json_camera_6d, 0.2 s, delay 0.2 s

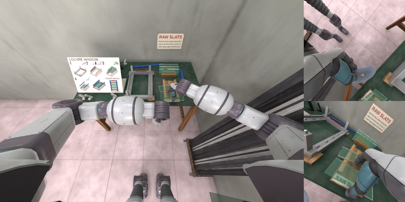R 175 -50 872, 0 58 82, 0 -82 58, 90, tips 21 4 153, 34 111 155, 9 116 155. L 59 82 737, 25 -30 92, 18 -92 -35, 0, tips 21 -48 152, 32 -66 154, 9 -66 154. Base. Head 0 54. Camera 726, 0 -58 -81
{"right": {"position": [0.175, -0.050, 0.872], "rotation": [-1.000, -0.003, 0.000, 0.002, -0.818, 0.576], "gripper": 0.090, "thumb": [0.021, 0.004, 0.153], "index": [0.034, 0.111, 0.155], "middle": [0.009, 0.116, 0.155]}, "left": {"position": [0.059, 0.082, 0.737], "rotation": [-0.952, -0.254, 0.173, 0.182, -0.920, -0.347], "gripper": 0.000, "thumb": [0.021, -0.048, 0.152], "index": [0.032, -0.066, 0.154], "middle": [0.009, -0.066, 0.154]}, "base": [0.000, 0.000, 0.000], "head": [0.002, 0.951]}

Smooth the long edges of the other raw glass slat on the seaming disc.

{"right": {"position": [0.175, -0.055, 0.863], "rotation": [-0.868, 0.406, -0.287, -0.497, -0.705, 0.505], "gripper": 0.087, "thumb": [0.021, 0.004, 0.153], "index": [0.034, 0.111, 0.155], "middle": [0.009, 0.112, 0.155]}, "left": {"position": [0.059, 0.082, 0.737], "rotation": [-0.952, -0.254, 0.173, 0.182, -0.920, -0.348], "gripper": 0.000, "thumb": [0.027, -0.067, 0.145], "index": [0.030, -0.054, 0.149], "middle": [0.008, -0.058, 0.150]}, "base": [0.000, 0.000, 0.000], "head": [0.002, 0.951]}
